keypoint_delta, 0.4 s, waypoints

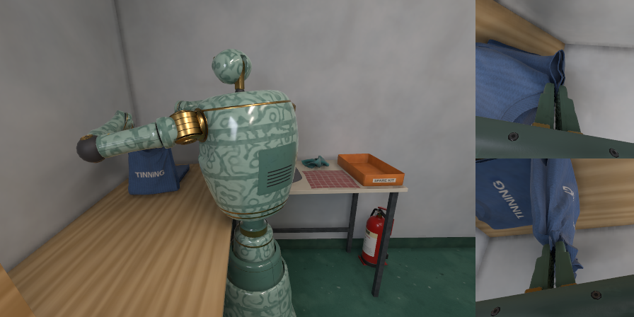R -390 268 1167, -57 81 14, -3 15 -99, 5. L -581 252 1168, -28 60 75, 3 -77 63, 5. Base. Camera 1357, -1 31 95, 100 4 0

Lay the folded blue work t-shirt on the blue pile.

R496574588512490541512497553 L507579635490504493490497498 B500500500
